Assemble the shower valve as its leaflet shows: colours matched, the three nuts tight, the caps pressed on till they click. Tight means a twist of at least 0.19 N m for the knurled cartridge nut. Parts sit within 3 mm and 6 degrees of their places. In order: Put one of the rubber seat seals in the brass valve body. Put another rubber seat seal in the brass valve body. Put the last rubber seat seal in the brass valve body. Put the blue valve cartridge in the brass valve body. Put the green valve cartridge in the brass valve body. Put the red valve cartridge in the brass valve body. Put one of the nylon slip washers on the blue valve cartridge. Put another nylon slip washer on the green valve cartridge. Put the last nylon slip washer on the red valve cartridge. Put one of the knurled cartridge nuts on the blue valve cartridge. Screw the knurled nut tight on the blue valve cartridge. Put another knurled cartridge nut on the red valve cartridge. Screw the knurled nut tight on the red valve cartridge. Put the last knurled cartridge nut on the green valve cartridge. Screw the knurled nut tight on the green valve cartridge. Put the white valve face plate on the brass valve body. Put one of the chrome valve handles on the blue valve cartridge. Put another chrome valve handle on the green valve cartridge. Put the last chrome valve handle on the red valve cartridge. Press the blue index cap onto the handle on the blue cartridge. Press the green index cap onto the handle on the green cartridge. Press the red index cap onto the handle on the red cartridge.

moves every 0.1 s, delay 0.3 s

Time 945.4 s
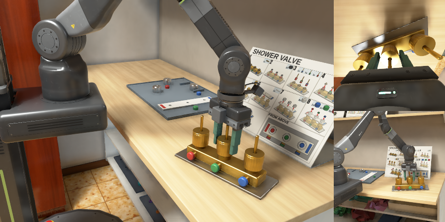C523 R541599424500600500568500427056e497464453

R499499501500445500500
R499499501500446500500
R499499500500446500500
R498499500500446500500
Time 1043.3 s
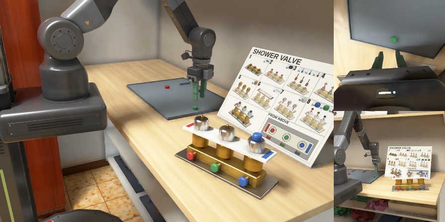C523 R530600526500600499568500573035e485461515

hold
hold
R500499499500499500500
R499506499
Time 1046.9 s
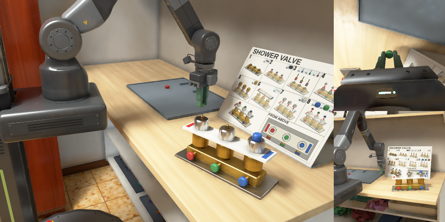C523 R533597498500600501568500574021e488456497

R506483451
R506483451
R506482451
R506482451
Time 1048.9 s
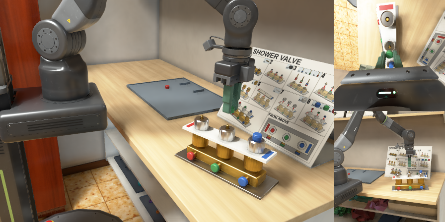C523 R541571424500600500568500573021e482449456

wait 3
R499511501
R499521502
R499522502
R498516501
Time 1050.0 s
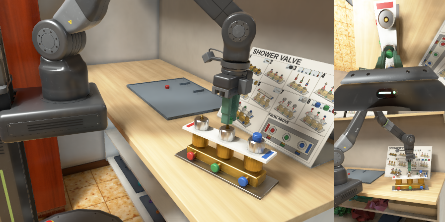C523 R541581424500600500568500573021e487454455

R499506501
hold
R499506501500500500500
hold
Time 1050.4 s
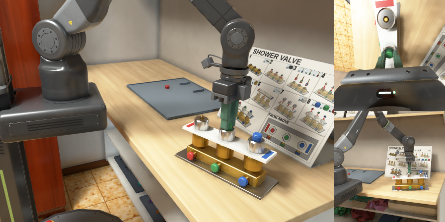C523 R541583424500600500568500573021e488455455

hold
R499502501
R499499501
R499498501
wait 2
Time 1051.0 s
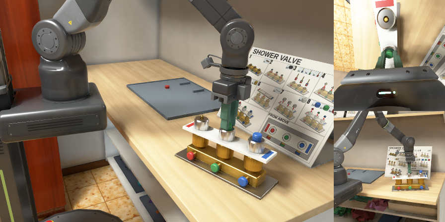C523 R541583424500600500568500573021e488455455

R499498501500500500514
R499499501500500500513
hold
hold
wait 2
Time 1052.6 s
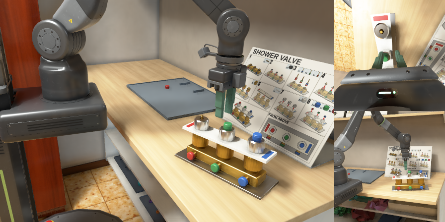C523 R538578437500600500568500573034e482449464

R485505553
R485505553
R485506552
R484506552
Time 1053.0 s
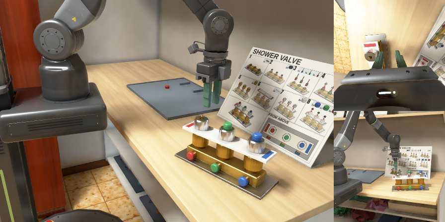C523 R532580460500600499568500573034e479446477

R484506553501499500500
R484506553
R485506552
R485506552
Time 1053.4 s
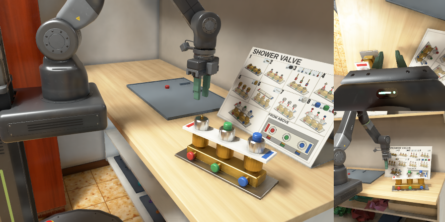C523 R526583486500600499568500573034e477446490

R485507552
R485507552
R485507552
R486506552
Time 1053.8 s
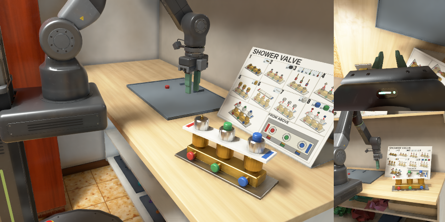C523 R520586509500600499568500574034e474448503

R486506552
R485507552
R485507552
R485507551
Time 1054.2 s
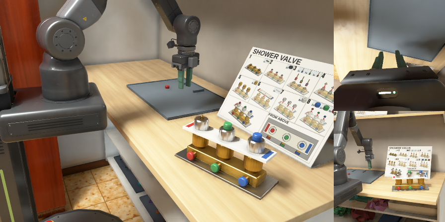C523 R515589532500600499568500574034e470451517

R485506551
R485507551
R485507551
R486507552
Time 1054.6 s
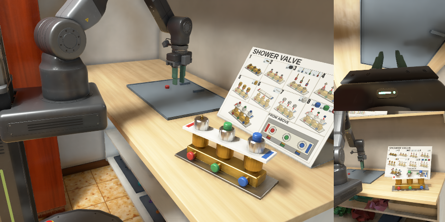C523 R509593555500600500568500574034e466456529

R486508551
R486509551
R486509549
R488509539
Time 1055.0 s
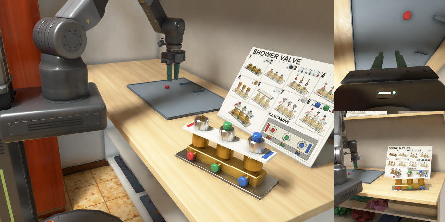C523 R504596578500600499568500574034e461464542

R491508528501499500500
R496504514
R498501504
R500499499
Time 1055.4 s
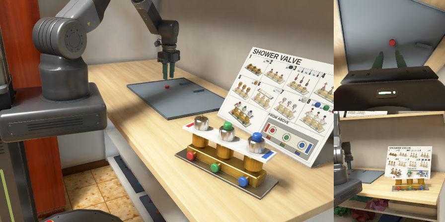C523 R500600596500600500567500574034e458472551

hold
hold
hold
R500499498
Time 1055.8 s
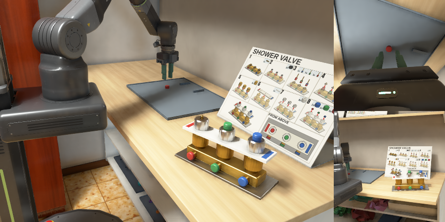C523 R499601597500600500567500574034e458472552

R500499497
R500498497
hold
R500499499
hold
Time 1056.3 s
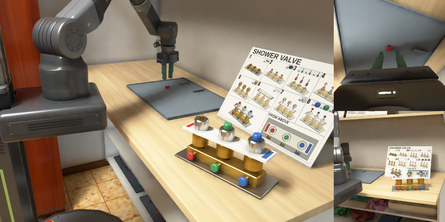C523 R499601597500600500567500574034e458472551

R500505499
R499517499
R499525499
R499526499
R500519499
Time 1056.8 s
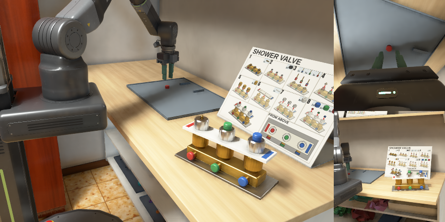C523 R500603597500600500567500574034e459474553

R500509498
hold
hold
R499499499500500500476
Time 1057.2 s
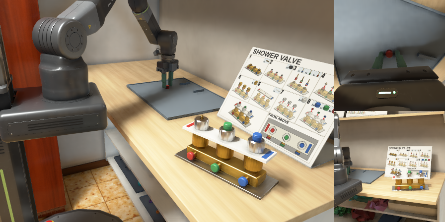C523 R500613597500600500567500574034e461480556

hold
hold
hold
hold
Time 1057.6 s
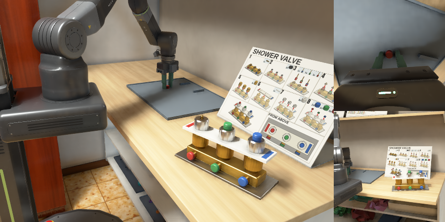C523 R499613597500600500567500574030e461480556

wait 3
R501491491
R503483480
R506481465
R509485453
R510487447
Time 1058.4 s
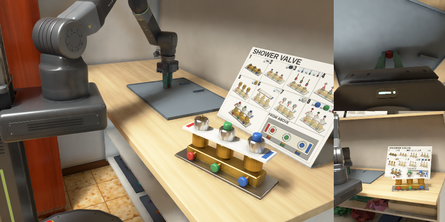C523 R500611594500600500567500574021e461476553

R510488447
R509488447
R509488447
R510488447499501499500
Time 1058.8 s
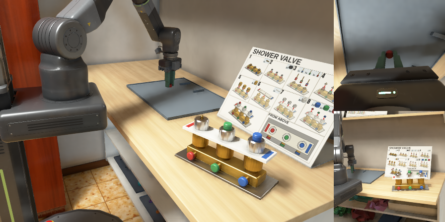C523 R503604574500600501567500574021e465466542

R510487447
R509487447
R509487447
R510487447
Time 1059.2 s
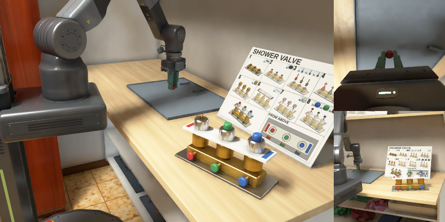C523 R507599552500600500568500574021e468458530

R510487447
R510487447
R509487447
R509486447
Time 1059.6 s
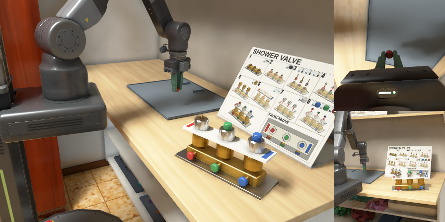C523 R511593526500600500568500574021e472451516

R509486448
R510486448
R509486448
R509486448
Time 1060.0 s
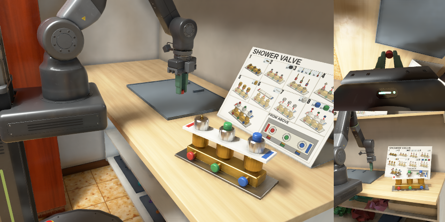C523 R515588503501600500568499574021e473446501

R509486448
R510486448
R510485448
R510485448
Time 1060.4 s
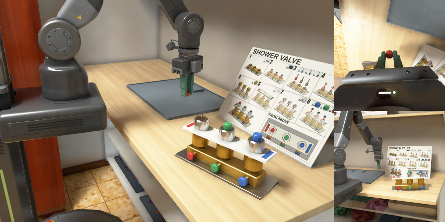C523 R518582484501600500568499574021e472443486

R510486448
R510486449
R510487450
R508490458499501500500
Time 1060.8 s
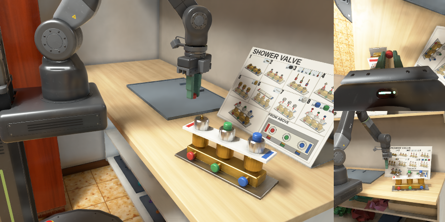C523 R522576461500600500568499574021e471441474

R506493469
R503496484
R500499496500500500500
hold
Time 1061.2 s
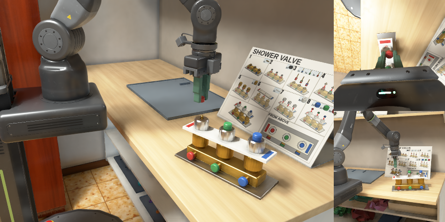C523 R525572441500600500568500573021e471441465

R499499501
hold
hold
R499500502
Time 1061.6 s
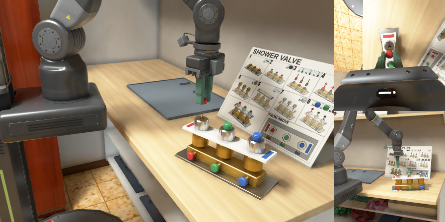C523 R525571439500600500568500573021e471442464

hold
hold
R499499501
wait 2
R499510500
R499521500
R499522500
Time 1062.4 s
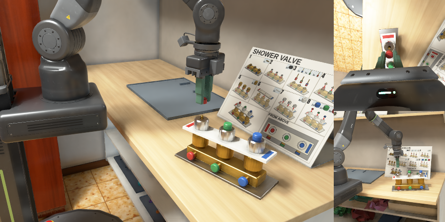C523 R525571439500600500568500573021e471442464

R499517501
R499513501
R499511500
R499509500
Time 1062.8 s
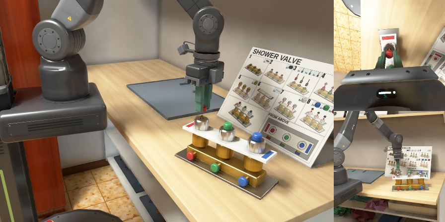C523 R526579439500600500568500573021e478445463

R499508500
R498506501
hold
hold
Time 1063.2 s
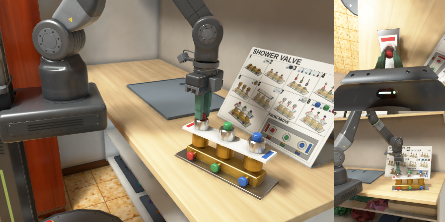C523 R526583439500600500568500573021e480447463

R498502501
R498498501
R498497501
hold
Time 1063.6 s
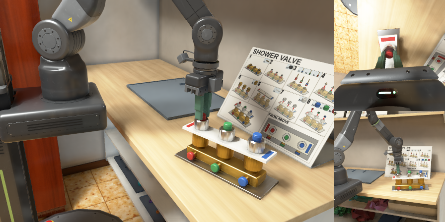C523 R526583439501600500568500573021e480447463

hold
R498498501500500500515
R498498501500500500513
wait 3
R499499500
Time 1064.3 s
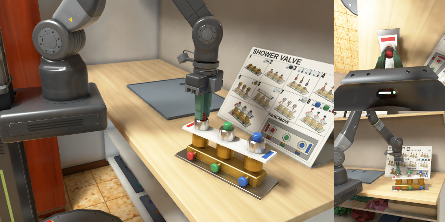C523 R526583439500600500568500573027e480447463

hold
hold
hold
R499492501
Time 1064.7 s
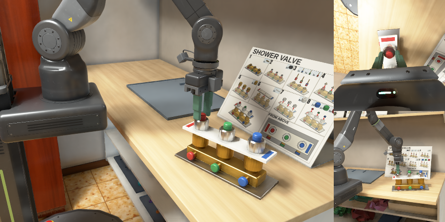C523 R525583439500600500568500573034e480447463

R500484501
R507477502
R515474503500500500536
R526469504
R533466505
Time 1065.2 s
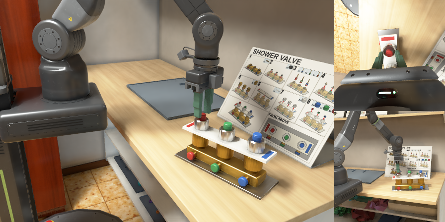C523 R527577439501600500568500573034e476445464

R530471505
R523480504
R512490502
R503496501
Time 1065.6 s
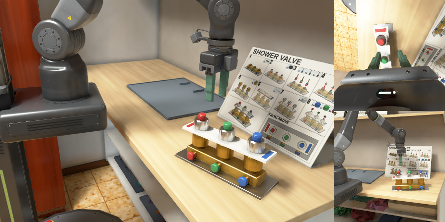C523 R538565440500600500568500573069e475444466

hold
hold
hold
hold
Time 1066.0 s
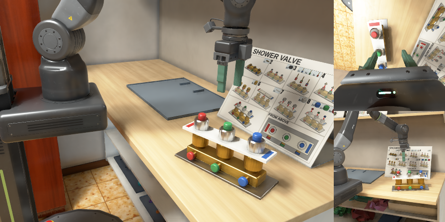C523 R543562441500600500568500573070e476444466

hold
hold
hold
hold
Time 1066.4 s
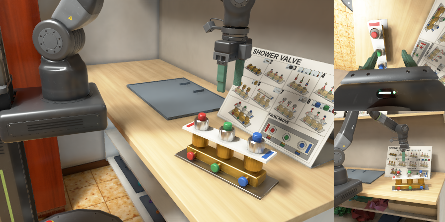C523 R543562441500600500568500573070e476444466

hold
hold
hold
hold
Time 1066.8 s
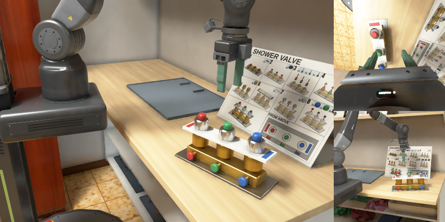C523 R543562441500600500568500573070e476444466

done
